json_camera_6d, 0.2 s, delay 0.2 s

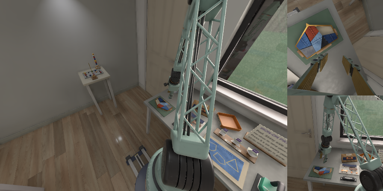R 283 -14 1048, 6 47 88, 6 -88 46, 67. Base. Camera 808, 0 -73 -68
{"arm": {"position": [0.283, -0.014, 1.048], "rotation": [-0.996, -0.019, 0.083, 0.055, -0.884, 0.464], "gripper": 0.067}, "base": [0.000, 0.000, 0.000]}

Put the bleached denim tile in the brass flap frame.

{"arm": {"position": [0.353, -0.073, 1.111], "rotation": [-0.991, -0.001, 0.132, 0.045, -0.941, 0.336], "gripper": 0.067}, "base": [0.000, 0.000, 0.000]}
